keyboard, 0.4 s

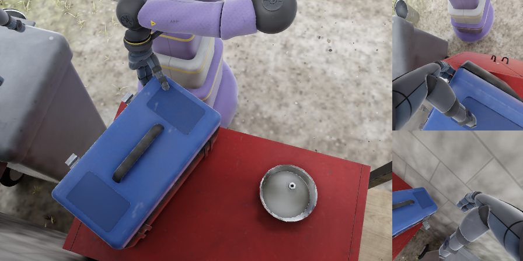R -339 480 318, 0 100 0, -29 0 -96, 83, tips 17 -11 104, 26 92 107, 7 92 107. L -132 777 400, 36 58 -73, 50 -78 -37, 83, tips 17 11 104, 26 -92 106, 7 -92 106. Camera 954, -4 94 34, 100 4 0

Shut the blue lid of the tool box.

L> a12 f4 w10 i1 j1 index 0 1 1
